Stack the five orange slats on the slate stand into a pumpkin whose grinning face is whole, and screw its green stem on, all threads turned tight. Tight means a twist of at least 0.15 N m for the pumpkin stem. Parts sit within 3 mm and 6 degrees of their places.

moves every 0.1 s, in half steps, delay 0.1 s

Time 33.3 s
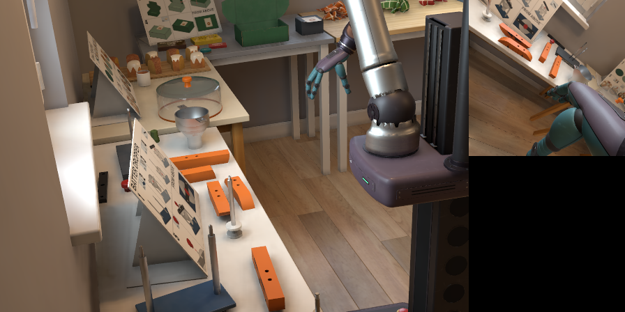C525 R561675732500600500401500484096t515488623i521606624m504606625r487607622l472604602e569574669

hold
R499500498
Ri501500500r500489501l500498501
Ri502500500m501500500r500458494l502476507
Rm502500500r502436467l506446496
R502498499m502500500r503448447l507438468
Ri501500500r502475456l504461454
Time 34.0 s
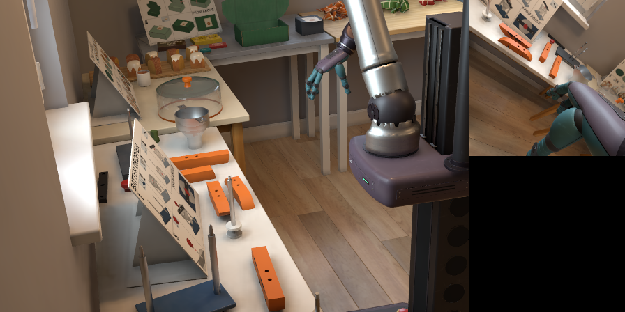C525 R560675732500600500401500484096t515488623i523605624m505606625r488564614l474578609e569574669

Rl502488462
hold
Rt500501500i500499500m500499500r500501495l501501494
R496500495t500505501i500493501m500495500l500500498
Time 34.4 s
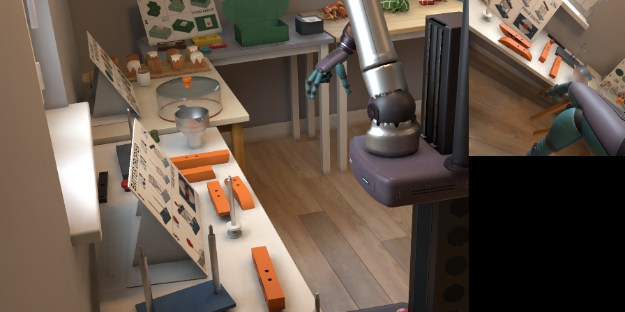C525 R561675732500600500401500484096t515488623i524605624m506606625r490539571l479539561e569574669

R489504490t500505501i500492501m500494500
R473508480497500499500t500514501i500487501m500488500
R459512468495500498500t500508501i500494500m500488500
R441518455491498500500t500512500i500489500m500488500
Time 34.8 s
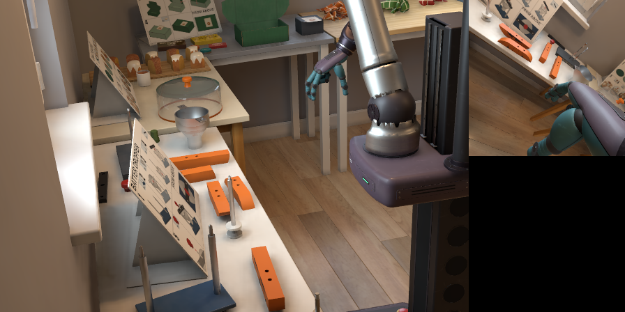C525 R558676730500600499401500484082t515498625i524594626m506597625r490540566l478539560e568574668

R427524443490498498500t500511500i500489500m500488500
R411530433488498499500t500511500i500489500m500490500
R398532424486498498500t500504500i500496500m500495500
R389536417486498498500t500503500i500498500m500497500
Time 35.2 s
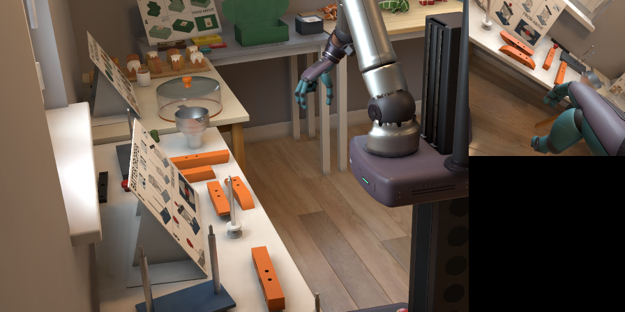C525 R547679721501600493401500483059t515509625i523582626m506584625r490540566l478539560e566573665

R384536413486498498500t500499500m500499500
R383538411484498499500t500507499i500495499m500496499r500500498l501500499
R384538413484498499500t500500499i500499500m500499500r500500499l501500500
R384538413483498497500t500509499i500496499m500495499r500500499l500500499
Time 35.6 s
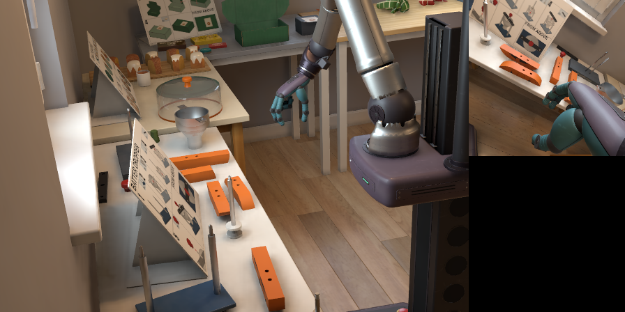C525 R527686706503599484402500481054t515512625i523580625m506581625r490540566l479539560e561573662

R384538413485498496500t500499500i500502500m500501500r500500501l500500501e446518492
R384538413486498498500e442522494
R384538413486498498500e440526495
R385538415484498499500e441530497
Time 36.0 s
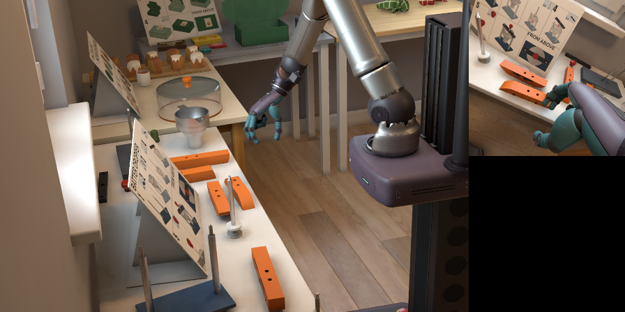C525 R506693690506597475402501480049t515515624i523579625m506579625r490540566l479539560e551576661

R387538414484498499500
R391536418486498498500
R400532423488498499500
R414528434488498499500
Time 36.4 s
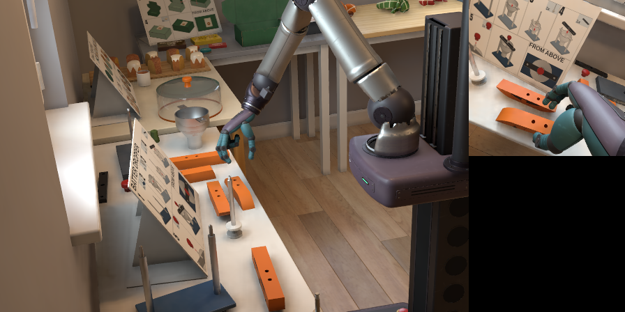C525 R483700673509593465402501478051t515514624i523580625m506580625r490540566l479539560e538584660

R431522446491500500500
R448518460493500499500
R465512472496500500500
R478506482496500502500
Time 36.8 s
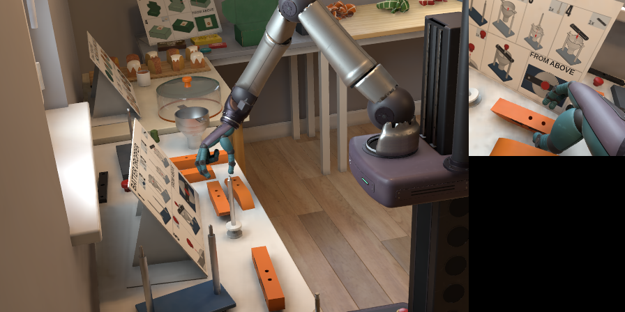C525 R471705664510591460403501478052t515514624i523580625m506580625r490540566l479539560e532589660

R491502491
hold
hold
hold
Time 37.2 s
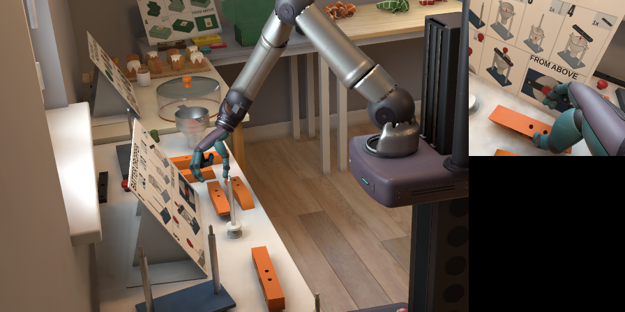C525 R469705662509591459403500478052t515514624i523580625m506580625r490540566l479539560e531589660

hold
hold
R504496500
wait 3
R502502499
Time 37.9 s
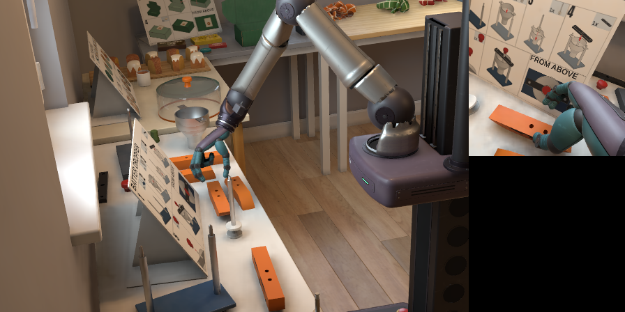C525 R469705662509591459403500478052t515514624i523580625m506580625r490540566l479539560e532589660

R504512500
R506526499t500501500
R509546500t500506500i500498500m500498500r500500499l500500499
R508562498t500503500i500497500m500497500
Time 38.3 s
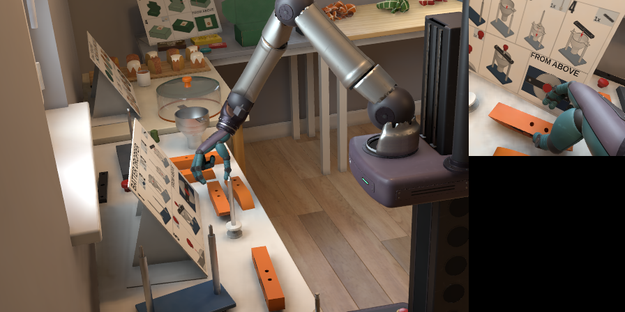C525 R470708662509591459403500478051t515514624i523580625m506580625r490540566l479539560e531590661

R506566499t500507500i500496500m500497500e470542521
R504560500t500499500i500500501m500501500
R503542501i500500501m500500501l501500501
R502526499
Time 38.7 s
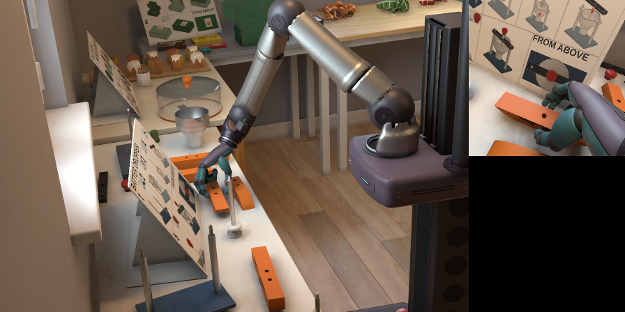C525 R471719662510590459403500478045t515518624i524578626m506578625r490540566l478539559e526597664

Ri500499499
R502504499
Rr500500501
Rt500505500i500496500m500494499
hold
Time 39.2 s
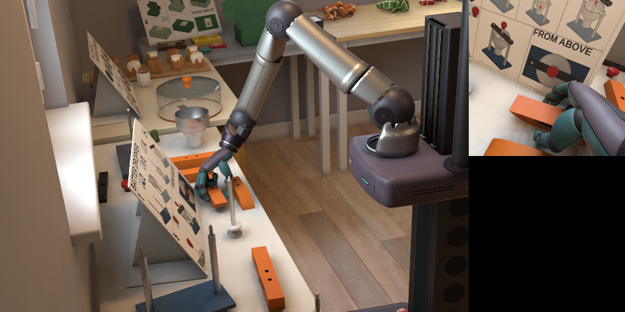C525 R471721662509591459403500478046t515516624i523577625m506578626r490540566l479539560e525599666

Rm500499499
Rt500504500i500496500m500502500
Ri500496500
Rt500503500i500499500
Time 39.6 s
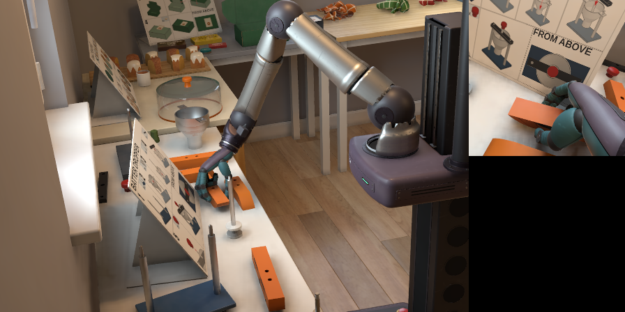C525 R471721662509591459403500478038t515521624i523573625m506576625r490540566l479539560e525599666

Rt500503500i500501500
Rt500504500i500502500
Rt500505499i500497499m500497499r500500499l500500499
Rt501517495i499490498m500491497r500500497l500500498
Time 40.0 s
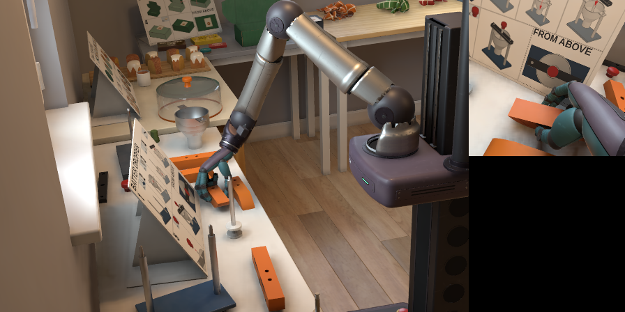C525 R471721662509591459403500478036t515524624i524573625m506577625r490540566l479539560e525599666

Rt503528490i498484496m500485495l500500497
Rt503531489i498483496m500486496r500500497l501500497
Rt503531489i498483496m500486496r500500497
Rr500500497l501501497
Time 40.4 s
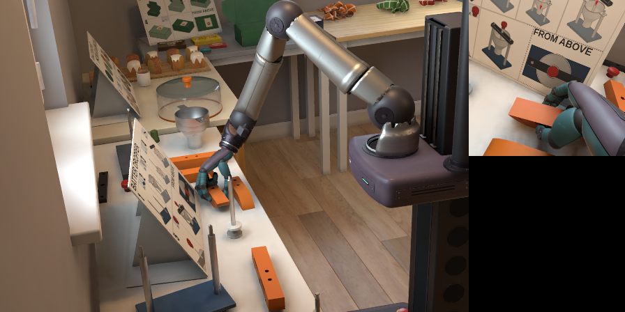C525 R471721662509591459403500477031t515526624i523571625m506573624r490540564l479539557e525599666

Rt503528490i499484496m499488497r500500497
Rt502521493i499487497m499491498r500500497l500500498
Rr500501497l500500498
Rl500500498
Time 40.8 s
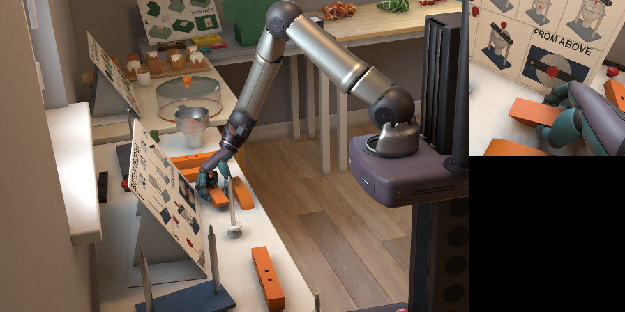C525 R471721662509591459403500478031t515526624i524571625m506573625r490540560l479540554e525599666

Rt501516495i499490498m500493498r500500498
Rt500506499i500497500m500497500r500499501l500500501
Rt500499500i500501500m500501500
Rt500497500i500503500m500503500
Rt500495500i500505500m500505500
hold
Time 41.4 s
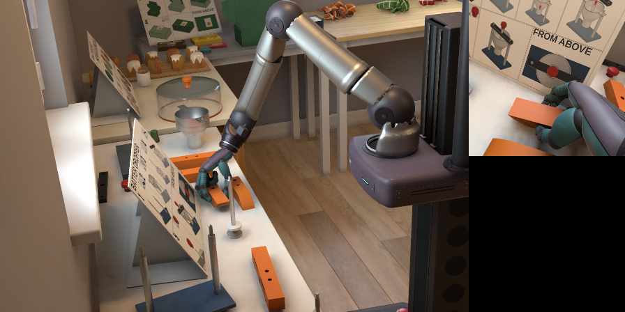C525 R471721662509591459403500478036t515524624i524574625m506576625r490539559l478540554e525599666

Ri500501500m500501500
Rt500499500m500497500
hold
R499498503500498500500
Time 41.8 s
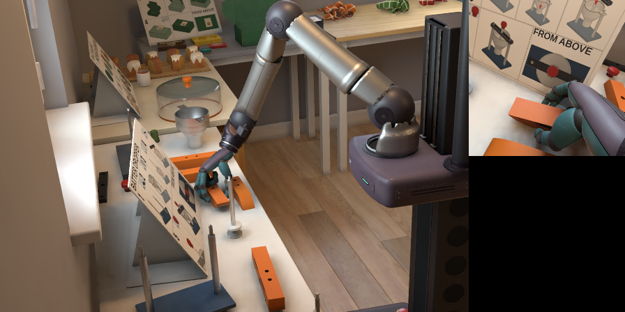C525 R471721662509591459403500478041t515520624i524576625m506577625r490539559l478540554e525599666

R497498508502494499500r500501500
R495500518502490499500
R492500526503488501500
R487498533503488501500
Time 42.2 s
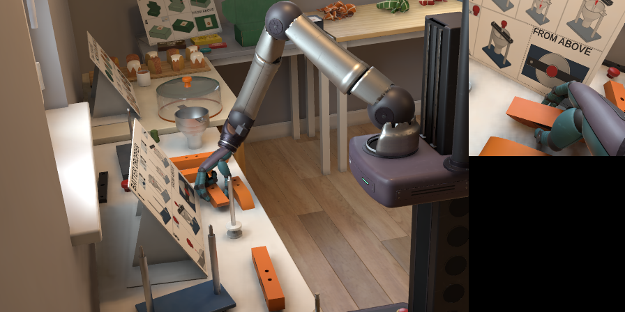C525 R470721664511591460404500474040t515520624i524575625m506575625r490540559l478540554e524601666

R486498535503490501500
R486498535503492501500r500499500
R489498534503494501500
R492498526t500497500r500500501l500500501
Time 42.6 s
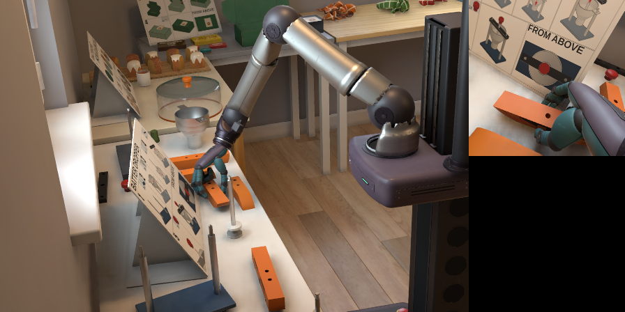C525 R467721670513592462405500468040t515520624i524575625m506575625r490540560l478540554e523603668

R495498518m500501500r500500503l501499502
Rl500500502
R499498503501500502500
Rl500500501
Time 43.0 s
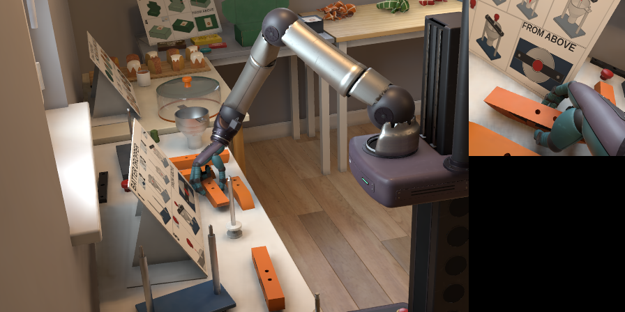C525 R466721674513592463406500467042t515518624i524575625m506575625r491539562l479539556e522605669

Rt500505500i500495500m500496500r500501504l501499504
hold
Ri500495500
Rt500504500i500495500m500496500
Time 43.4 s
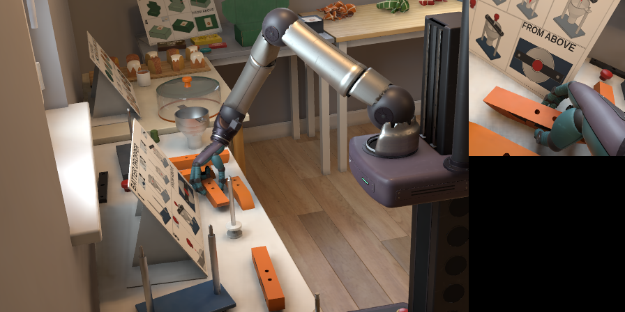C525 R466721674513592463406500467035t515522624i524571625m506572625r491540566l479539560e522605669

Rt500499500i500499500m500496500
Ri500499500m500501500
Rt501512498i499494499m500496499r500500499l500501499
Rt502526493i498487497m500491497r500500497l500500497
Rt503534488i498483494m499485494
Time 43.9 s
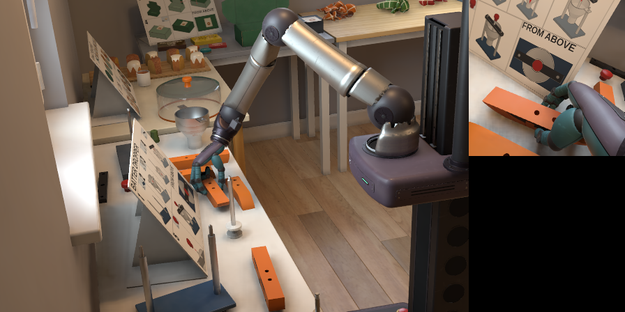C525 R466721674513592463406500467034t515521624i524570626m506570625r491540566l479539560e522605669

Rm499485494r499500497l501500497
Rt504532489i498481495m499483494r499500497l501501497
hold
Ri498481495r500500497l500500498
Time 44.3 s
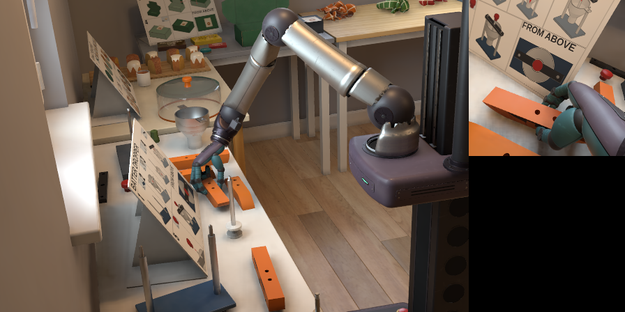C525 R466721674513592463406500467030t514524624i524569625m506570625r490540562l479539556e522605669

Rt504533488r500501497l500500498
hold
R502490499i497482494r500501497l500501498
R502478499
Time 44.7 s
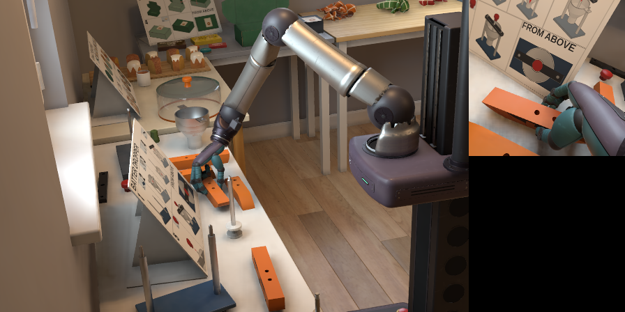C525 R466721674513592463406500467030t515524624i525569626m506569625r490541559l479540553e522605669

R502460499
R502442499m500485494r500501499l500501499
R500422500
R498408496e523450465
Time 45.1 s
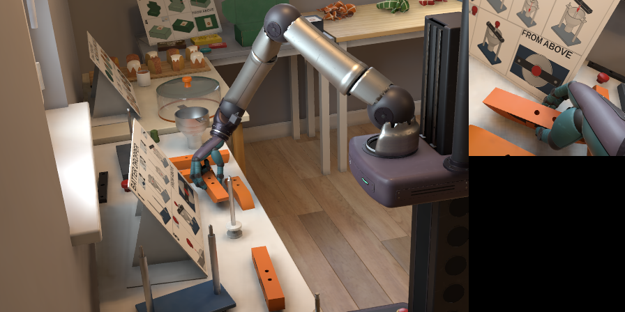C525 R466716674513592463406500467030t514524624i524568626m506569625r490541557l478541552e524601667

R497402495r500501499l500501499
R497404495
R495414494
R495430494
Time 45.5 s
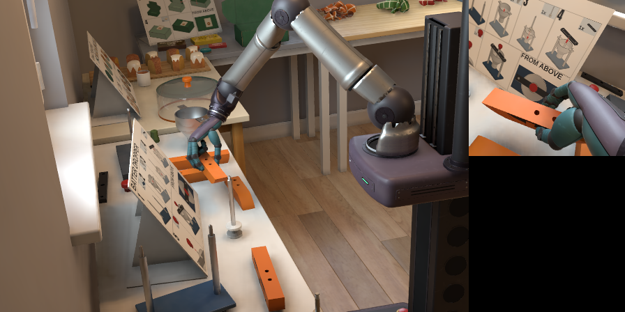C525 R465698673512592463406500467030t514524624i524568626m507569625r490543556l478542551e531590660

R493450494
R493468494
hold
R499492498
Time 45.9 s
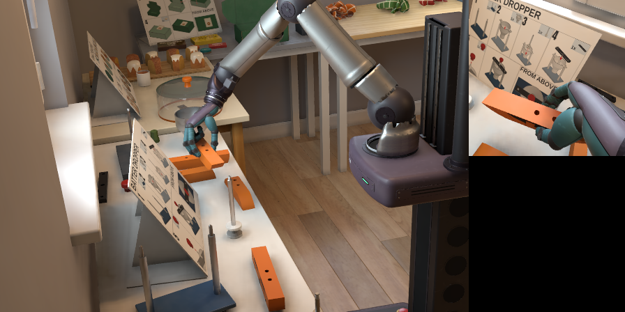C525 R464690672513592463406500467030t514524624i524568626m507569625r490543556l478542551e533587658

hold
hold
hold
hold
R502490499e496494497
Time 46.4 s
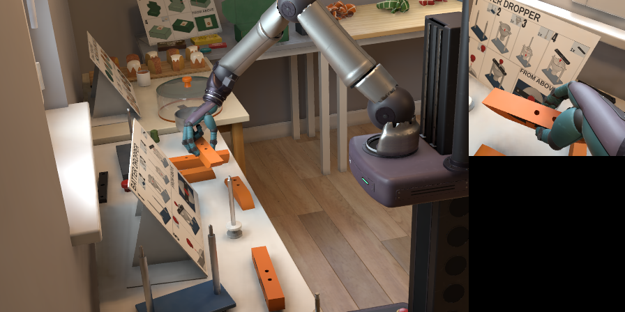C525 R464689672513592463406500467030t514524624i524568626m507569625r490543556l478542551e533587658

R502476499e496478497
R502458499e497462499
R502444499e502450499
R502436499e505444497
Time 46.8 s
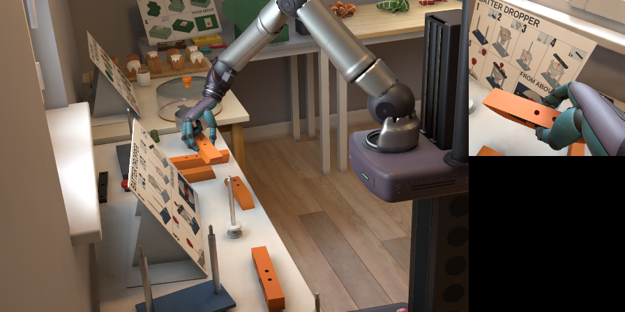C525 R464684672513592463406500467030t514524624i524568626m507569625r490543556l478542551e533584657

R502438499e503446496
R502446499e499450498
R503448501e498452501
R503450501t505533488m498484494e498452501
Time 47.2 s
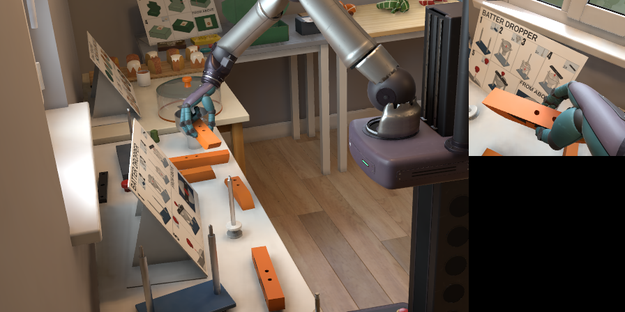C525 R463673672513592463406500467030t514524624i524568626m507569625r490543556l478542551e533572657

R503448501e500450500
R502450499e498450501
R504456498e495452503
R504470498e495464504
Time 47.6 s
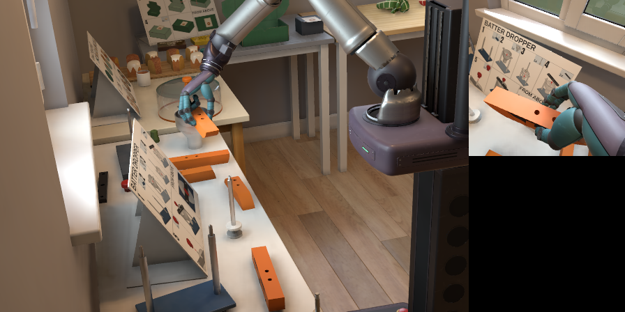C525 R463665672513592463406500467030t515524624i523569626m505568625r490543556l478542551e533565657

hold
hold
hold
hold
hold
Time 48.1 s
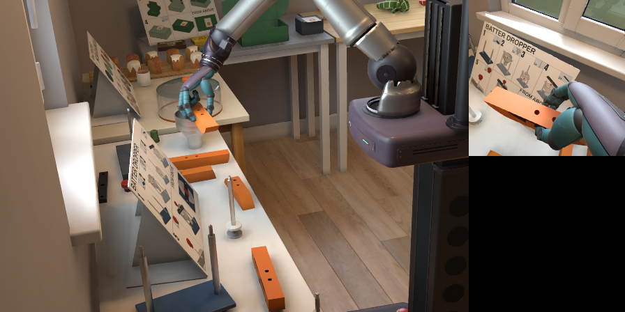C525 R464663672513592463406500467030t515524624i523569626m505568625r490543556l478542551e533561658

B501496500
B502488500
B503478500
B505470500
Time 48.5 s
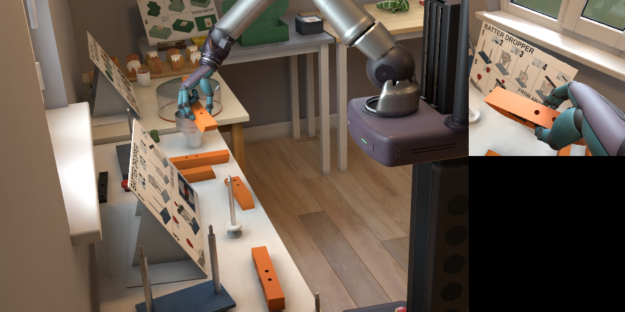C525 R462663676513592463406500467030t515524624i523569626m505568625r490543556l478542551e531561662

B507462500
B508455500
Rt503533488m500485494 B508449501
B509444501
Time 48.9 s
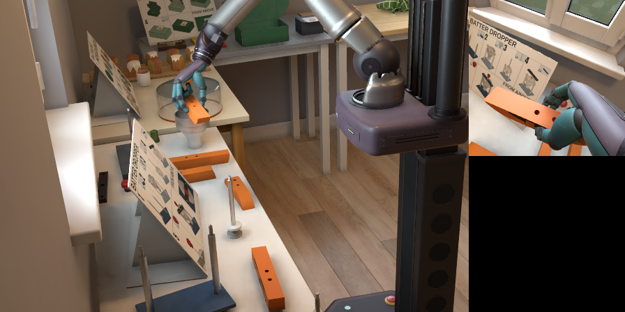C525 R457663692513592463406500467030t515524624i523569626m505568625r490543556l478542551e527561675

B510439500
R501498502 B511435500
B511433500
B511432500
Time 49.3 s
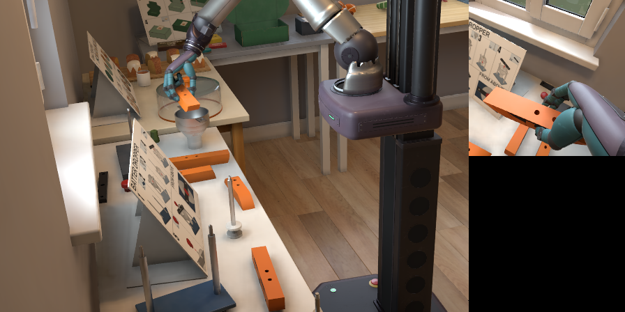C525 R448663718513592463406500467030t515524624i523568626m505569625r490543556l478542551e518561700

B511432500
B512433501
B511435501
B510438500
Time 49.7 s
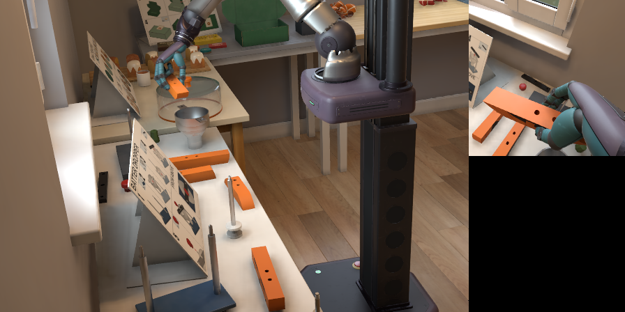C525 R437663750513592463406500467030t515524624i523568626m505569625r490543556l478542551e506561735

B510442500
B509447500
B508454500
B507461500
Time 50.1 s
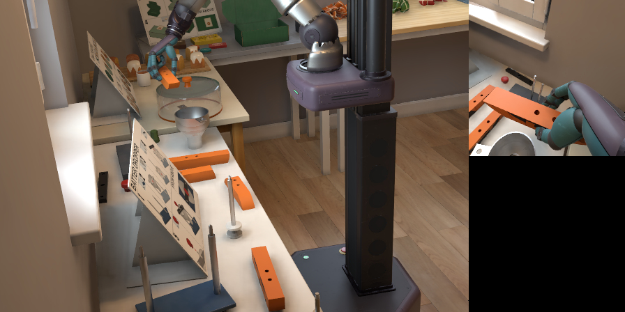C525 R430663770513592463406500467030t515524624i523568626m505569625r490543556l478542551e500561753

Rt502533488 B505468501
B504476501
B502485500
hold
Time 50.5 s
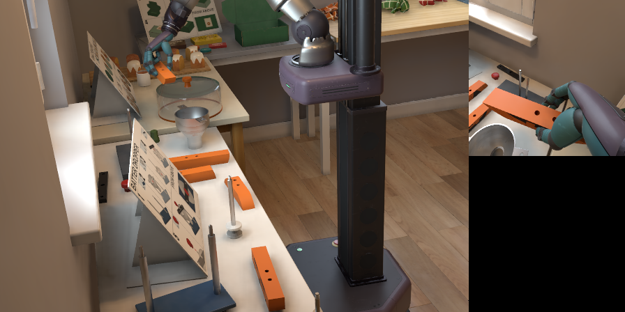C525 R425663782513592463406500466030t514524624i523568626m505569625r490543556l478542551e495561767

R503498496
hold
hold
hold
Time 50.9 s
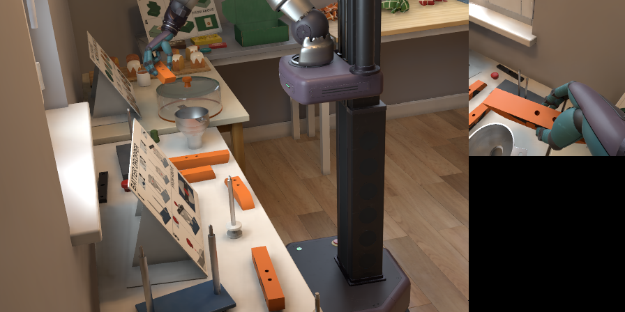C525 R426663782513592463406500466030t514524624i523568626m505569625r490543556l478542551e494561768

hold
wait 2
R497500493
R488500484500502500500
R474504468
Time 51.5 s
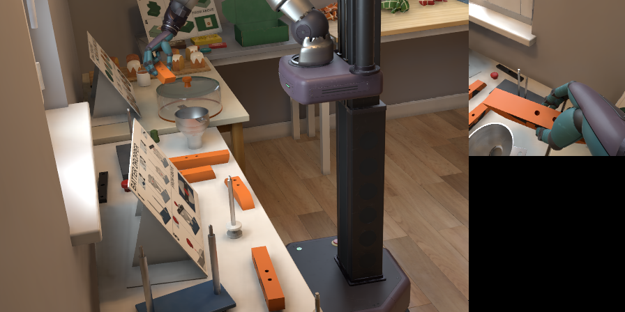C525 R425663783513592463406500467030t514524624i523568626m505569625r490543556l478542551e494561768

R462504456500504500500
R447508439500504500500
R434510425499506498500
R422514408499508498500
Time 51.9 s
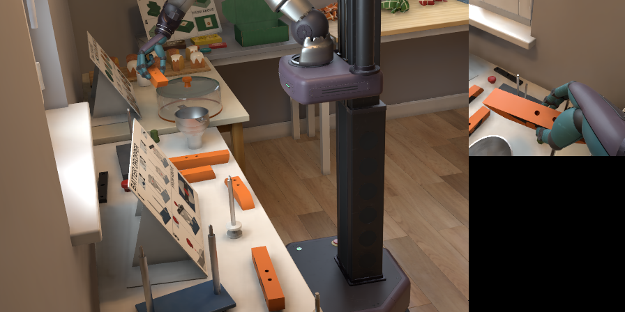C525 R419664776512592463405500468030t514524624i523568626m505569625r490543556l478542551e492562766

R414514401499508498500
R414514401500508500500
R420514409500508500500
R434510425498508501500e467526458
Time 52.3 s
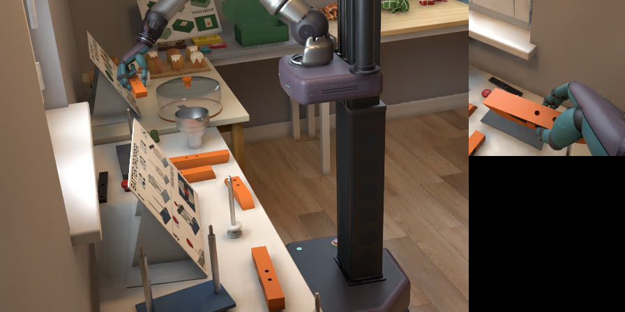C525 R404667759512592462404501472030t514524624i523568626m505569625r490543556l478542551e486566759

R447508439498506501500
R464504455
R475502470t505533488i498483495
R488500484500502500500
